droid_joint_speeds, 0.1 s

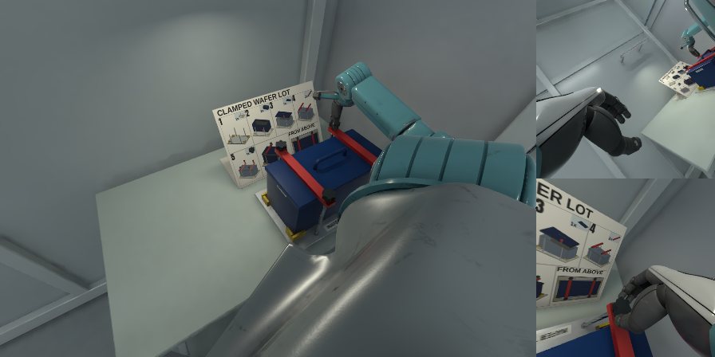R joints -14 56 39 84 31 -73 45, 312 -738 947, 0 0 -100, 35 -93 0, 27, tips 9 25 124, 23 65 125, 5 69 125. L joints -27 23 44 132 108 -72 -56, 297 290 1036, 40 -51 -76, -52 56 -64, 40, tips 15 -20 124, 22 -74 125, 4 -74 125. Torso joints 362. Base. Head -54 49. Camera 97 -63 1415, 39 -53 -75, -81 -59 0

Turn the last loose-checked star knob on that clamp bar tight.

[0.04, 0.01, -0.03, 0.00, -0.04, -0.07, 0.11, 0.89, 0.000, 0.000, 0.000, 0.000, 0.000, 0.000, 0.000, 0.000, 0.000, -0.01, -0.01, 0.01, 0.00, 0.01, 0.00, -0.01, 0.58, 0.000, 0.000, 0.000, 0.000, 0.000, 0.000, 0.000, 0.000, 0.000, 0.000, 0.000, 0.000, 0.00, 0.00, 0.00]
